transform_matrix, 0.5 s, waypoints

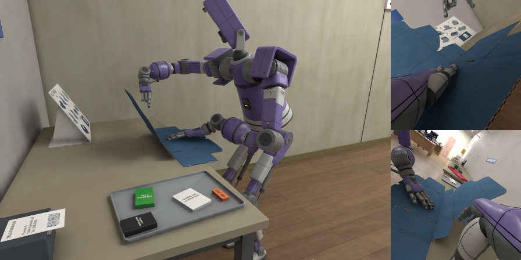R 433 -379 945, 8 19 -98, 39 90 21, 72, tips 16 -13 123, 16 106 124, 7 43 75, -10 40 66. L 354 -111 753, 29 -21 -93, -75 55 -36, 29, tips 56 -104 74, 27 -143 96, 5 -154 102, -18 -145 97. Base. Camera 1020 979 1230, -53 -80 -29, -83 56 -1
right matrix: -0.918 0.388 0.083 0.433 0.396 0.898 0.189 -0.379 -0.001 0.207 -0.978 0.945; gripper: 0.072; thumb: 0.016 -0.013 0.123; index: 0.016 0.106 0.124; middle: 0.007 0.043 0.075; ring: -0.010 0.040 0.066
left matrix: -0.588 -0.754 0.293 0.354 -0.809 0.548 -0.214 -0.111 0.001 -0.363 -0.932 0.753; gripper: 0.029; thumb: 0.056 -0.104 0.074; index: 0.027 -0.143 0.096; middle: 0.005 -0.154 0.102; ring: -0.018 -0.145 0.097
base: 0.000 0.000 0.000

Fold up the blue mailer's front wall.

right matrix: -0.920 0.384 0.080 0.433 0.392 0.901 0.184 -0.369 -0.002 0.201 -0.980 0.944; gripper: 0.062; thumb: 0.015 -0.005 0.124; index: 0.015 0.098 0.125; ring: -0.010 0.041 0.066
left matrix: -0.590 -0.765 0.259 0.353 -0.808 0.557 -0.193 -0.110 0.003 -0.323 -0.947 0.771; gripper: 0.023; index: 0.027 -0.142 0.098; middle: 0.005 -0.142 0.113; ring: -0.018 -0.142 0.100
